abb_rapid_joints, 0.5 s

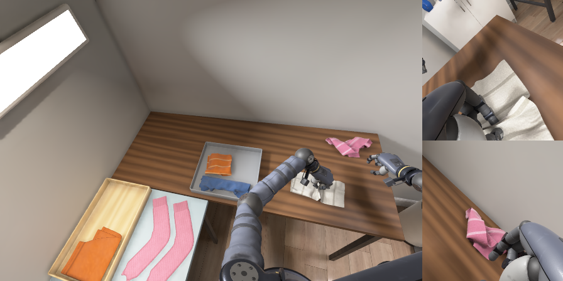R joints 47 54 -57 92 51 -33 24, 647 -266 84, 28 15 -95, 91 27 31, 17, tips 15 24 124, 15 69 125, 6 43 74, -10 40 66, -22 39 59. L joints 52 4 -54 61 73 -74 -60, 550 -62 13, 1 0 -100, 15 99 0, 0, tips 16 -40 121, 17 -56 122, 7 -43 66, -10 -40 59, -21 -39 54. Torso joints 671. Base. Camera 54 213 972, 58 24 -78, 21 -97 -14
T_ROB_R: MoveAbsJ [47.5,54.3,-57.4,91.9,50.6,-33.4,24.2], vmax, fine, tool0;
T_ROB_R: g_MoveTo 17.0;
T_ROB_R: Set_thumb [15.2,24.1,124.3];
T_ROB_R: Set_index [15.0,69.1,125.5];
T_ROB_R: Set_middle [5.8,43.2,74.2];
T_ROB_R: Set_ring [-10.0,40.3,66.3];
T_ROB_R: Set_little [-21.7,38.8,59.3];
T_ROB_L: MoveAbsJ [52.3,4.5,-53.7,60.6,73.4,-74.4,-60.4], vmax, fine, tool0;
T_ROB_L: g_MoveTo 0.0;
T_ROB_L: Set_thumb [16.1,-39.8,121.1];
T_ROB_L: Set_index [16.8,-55.8,122.5];
T_ROB_L: Set_middle [6.8,-43.4,66.4];
T_ROB_L: Set_ring [-9.7,-39.9,59.3];
T_ROB_L: Set_little [-21.3,-39.5,53.8];
Set_torso [670.9];
Set_base [0.0,0.0,0.0];

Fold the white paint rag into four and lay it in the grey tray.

T_ROB_R: MoveAbsJ [47.6,54.2,-57.5,91.5,50.8,-33.4,24.0], vmax, fine, tool0;
T_ROB_R: g_MoveTo 17.2;
T_ROB_R: Set_thumb [15.3,24.0,124.4];
T_ROB_R: Set_index [15.5,69.3,125.5];
T_ROB_R: Set_middle [6.2,43.2,73.6];
T_ROB_R: Set_ring [-10.1,40.4,65.8];
T_ROB_R: Set_little [-21.2,39.0,59.1];
T_ROB_L: MoveAbsJ [52.3,4.2,-53.8,59.6,73.4,-74.2,-61.0], vmax, fine, tool0;
T_ROB_L: g_MoveTo 11.0;
T_ROB_L: Set_thumb [14.5,-28.0,124.1];
T_ROB_L: Set_index [14.4,-65.8,125.1];
T_ROB_L: Set_middle [5.9,-43.3,72.3];
T_ROB_L: Set_ring [-9.7,-40.0,63.2];
T_ROB_L: Set_little [-21.3,-39.2,55.9];
